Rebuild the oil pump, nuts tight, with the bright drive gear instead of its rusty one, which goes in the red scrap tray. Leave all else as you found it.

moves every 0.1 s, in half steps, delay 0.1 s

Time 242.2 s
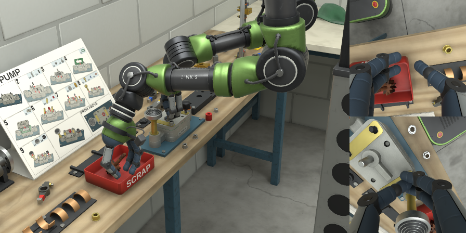C528 R491672575500600500551500414000t500498640i512498642m488502643e580597585 L461672505500600500427500431020t500519645i512482647m488482647e554598491

R507484475500472500500t500477504i500526506m500523505
R506486479500476500500t500486502i500517502m500512501
R505490487t500495501i500506500m500504500
Rt500500501i500501499m500500499
Rt500502501i500499500m500498500
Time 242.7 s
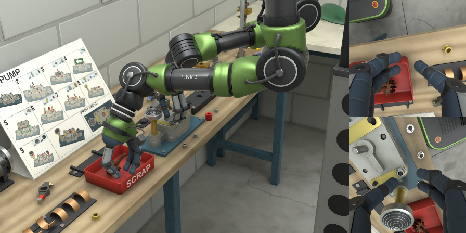C528 R491670571500600500563500422029t500476645i512522647m488522648e583597585 L461672505500600500427500431020t500519645i512482647m488482647e554598491

Ri500498499
Rt500502500i500498500m500498500
Rt500502500
R502496502500494500500m500498499
R499490506500482500500i500499500
R499492510500462500500t500501500
R498504516500444500500
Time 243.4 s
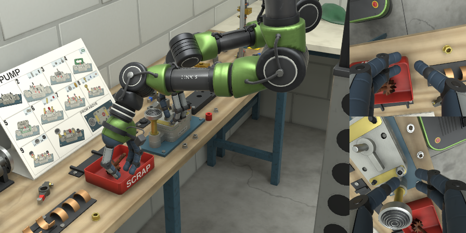C528 R491669572500600500567500425023t500479645i512520647m488519647e584598586 L461672505500600500427500431020t500519645i512482647m488482647e554598491

R496518520500432502500t500501500i500499499m500499500
R496528522500432502500
R498530518500446502500
R499528510500466502500
R502520504
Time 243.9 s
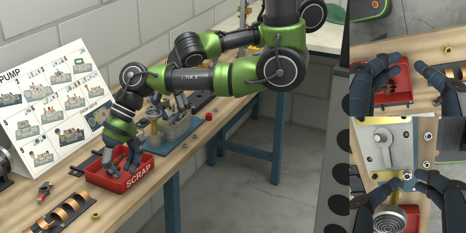C528 R490673575500600500590500457021t500480645i512518646m488518647e588598588 L461672505500600500427500431020t500519645i512482647m488482647e554598491

R502512502
R502506500
R502502500
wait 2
Rt500504500i500496500m500495500
hold
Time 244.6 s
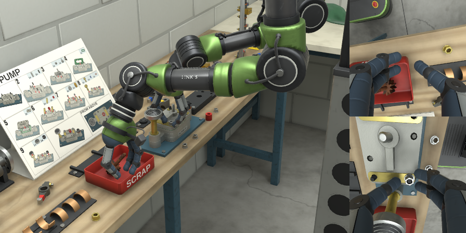C528 R490675575500600500592501461021t500481645i512518646m488518647e588598588 L461672505500600500427500431020t500519645i512482647m488482647e554598491

Rm500495500
Rt500504500i500496500m500495500
Rt500504500i500496500m500495500
Rt500504500i500496500m500495500
Rt500504500i500496500m500494499
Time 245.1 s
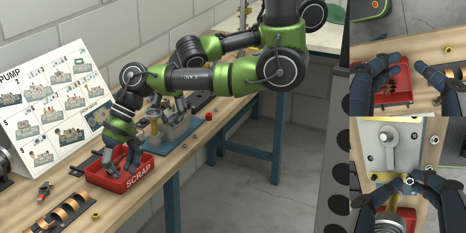C528 R490675575499600500592501461010t500485645i512513646m488512647e588598588 L461672505500600500427500431020t500519645i512482647m488482647e554598491

Rt500504500i500496500m500494499
Rt500504500i500496500m500494499
Rt500505500i500496500m500496500
Rt500505500i500495500
Rt500505500
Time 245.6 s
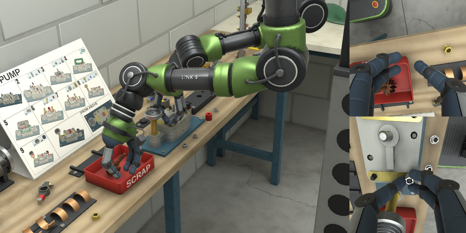C528 R490675575499600500592501462003t500489646i512510647m488506647e588598588 L461672505500600500427500431020t500519645i512482647m488482647e554598491

Rt500502499i500497499
Rt500508497i500493497m500494498
Rt500513494i500488495m500491496
Rt500514493i500486494m500489495
Rm500491496
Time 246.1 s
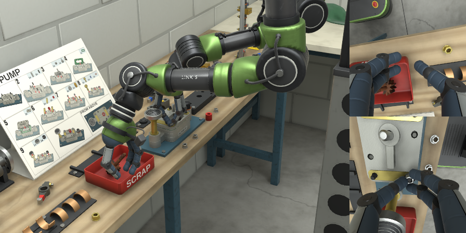C528 R490674575499600500592500462000t500492645i512511647m488503646e588598588 L461672505500600500427500431020t500519645i512482647m488482647e554598491

Rt500511495m500495498
hold
Rm500495497
hold
hold
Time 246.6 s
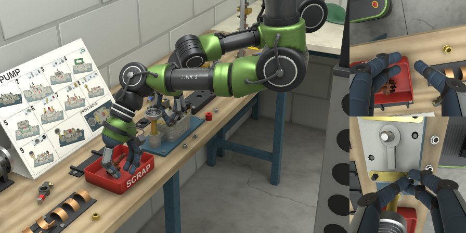C528 R490674575500600500592500461000t500493645i512510647m488500645e588598588 L461672505500600500427500431020t500519645i512482647m488482647e554598491

R506502499t500506498i500493498m500497499
R506500499t500501500i500499500m500499500
Rt500499500i500501500m500501500
R506498499500502500500t500498499i500503499m500503500
R504488496500514500500t500498499i500504499m500505500
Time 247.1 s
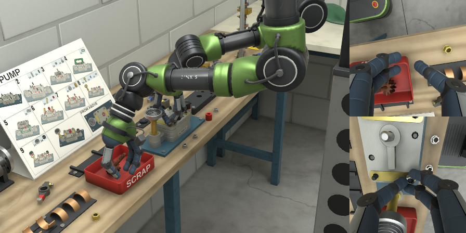C528 R490674575500600500592500461000t500491646i512511648m488499645e588598588 L461672505500600500427500431020t500519645i512482647m488482647e554598491

R501478494500528500500t500489500i500510500m500518502
R497478488500552500500t500487500i500507500m500522502
R494484481500570500500t500491501m500516502
R492490477500584500500t500497500m500507500
R493494475500588500500m500501500
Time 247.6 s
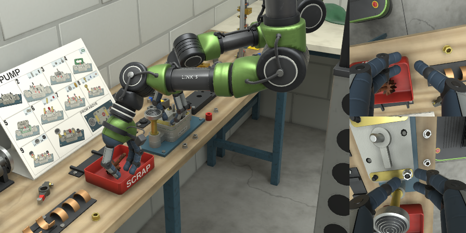C528 R490672573500600500578500438023t500479645i512519647m488519646e583597586 L461672505500600500427500431020t500519645i512482647m488482647e554598491

R492498477500584500500t500501500
R494504481502574500500
R497510488502550500500
R501514494
R502512498500512500500
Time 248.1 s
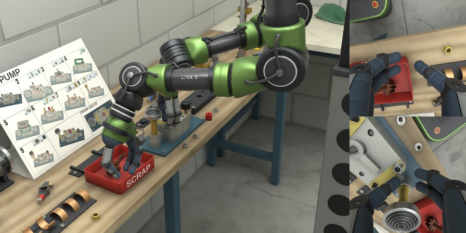C528 R488672570500600500542500409022t500480645i512519647m488519646e575595582 L461672505500600500427500431020t500519645i512482647m488482647e554598491

hold
hold
hold
hold
R507500511
R516500522
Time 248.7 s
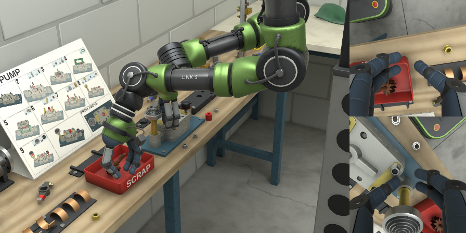C528 R488674569500600500537500407022t500480645i512519647m488519646e573595582 L461672505500600500427500431020t500519645i512482647m488482647e554598491

R530500523
R543498515
R550500501
R550502487
R535504476t500505499
